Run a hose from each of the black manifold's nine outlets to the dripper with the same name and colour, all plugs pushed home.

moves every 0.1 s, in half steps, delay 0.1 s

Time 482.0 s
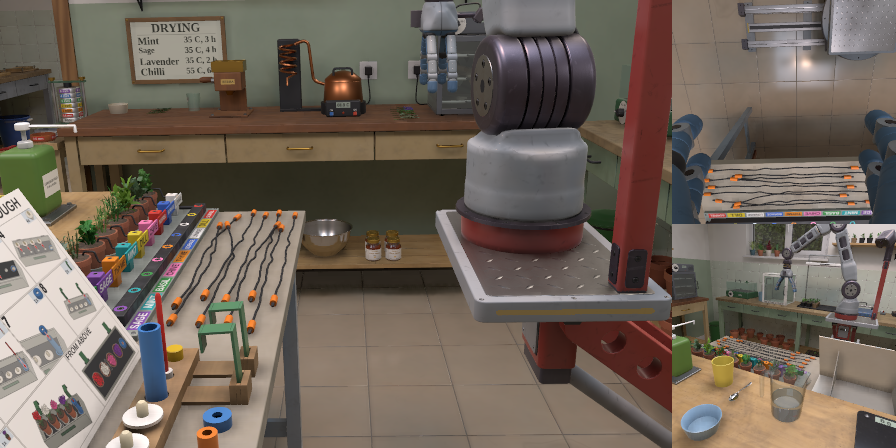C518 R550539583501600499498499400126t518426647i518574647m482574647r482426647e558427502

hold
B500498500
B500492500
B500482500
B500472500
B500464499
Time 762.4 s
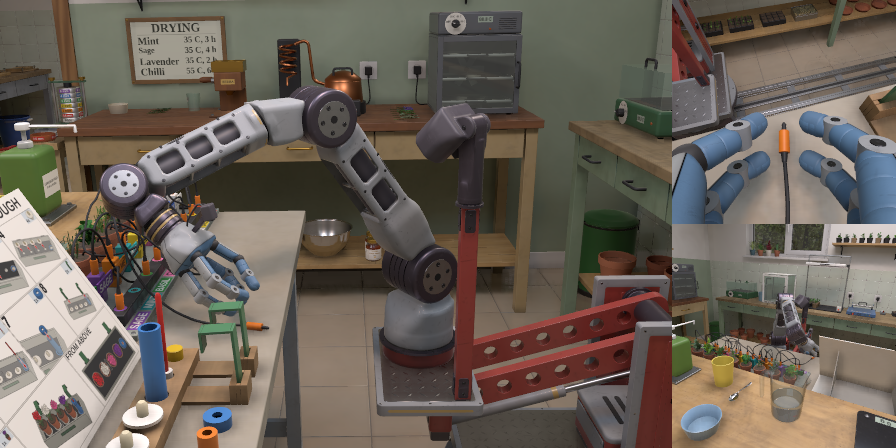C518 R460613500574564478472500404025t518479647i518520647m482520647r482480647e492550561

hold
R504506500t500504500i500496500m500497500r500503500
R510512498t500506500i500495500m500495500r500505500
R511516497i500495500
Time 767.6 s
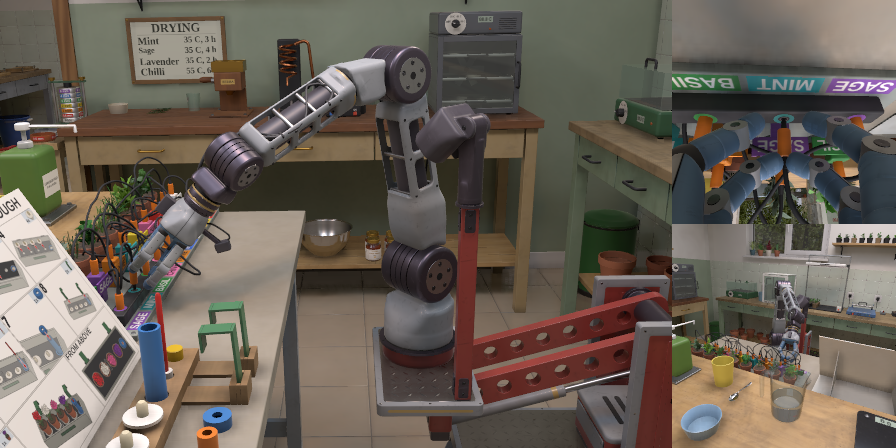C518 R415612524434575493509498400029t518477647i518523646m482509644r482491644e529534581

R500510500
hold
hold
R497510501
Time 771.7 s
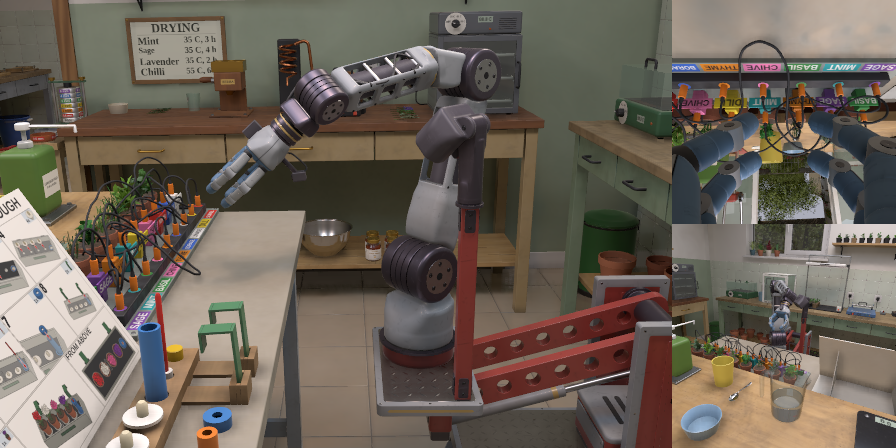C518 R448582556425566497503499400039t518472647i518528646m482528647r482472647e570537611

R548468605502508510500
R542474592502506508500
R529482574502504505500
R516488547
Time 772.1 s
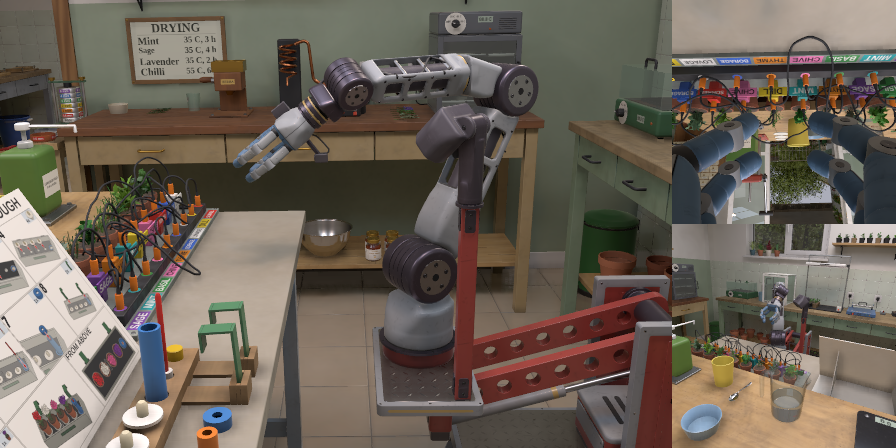C518 R457576575421561501499500400039t518472647i518528646m482528647r482472647e591546615

R508494523501502503500
hold
hold
hold
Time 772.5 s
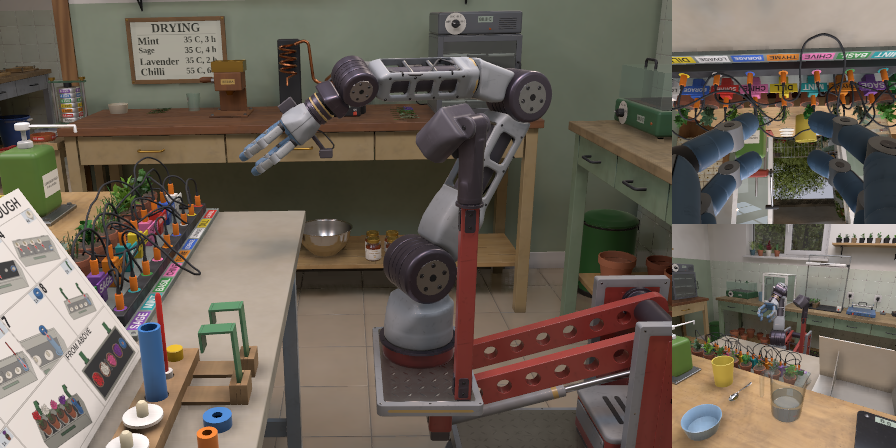C518 R459575580420560502498500400039t518472647i518528646m482528647r482472647e597549612

hold
hold
hold
hold
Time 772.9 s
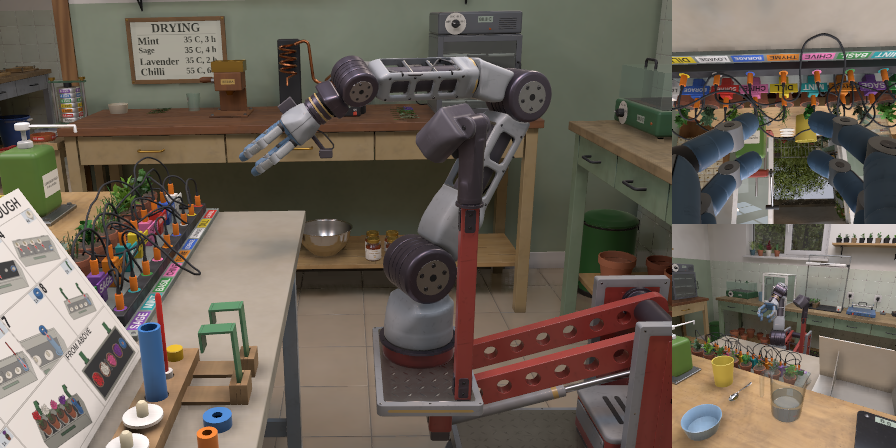C518 R459575580420560502498500400039t518472647i518528646m482528647r482472647e597549612

hold
hold
hold
hold
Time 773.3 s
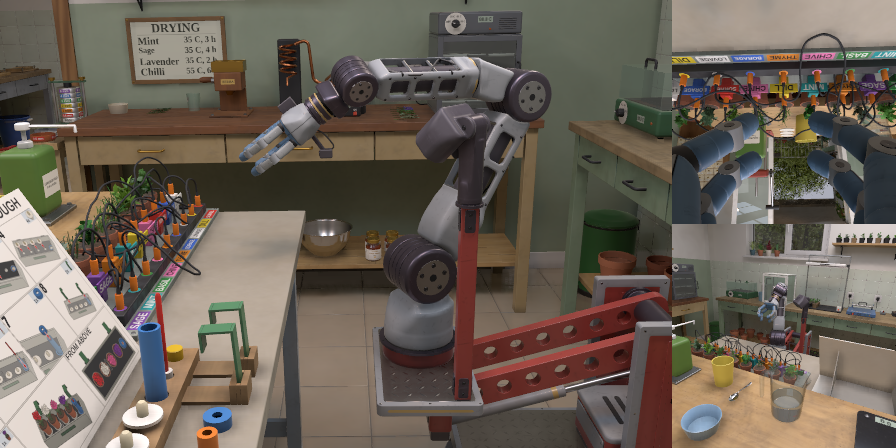C518 R459575580420560502498500400039t518472647i518528646m482528647r482472647e597548612

done
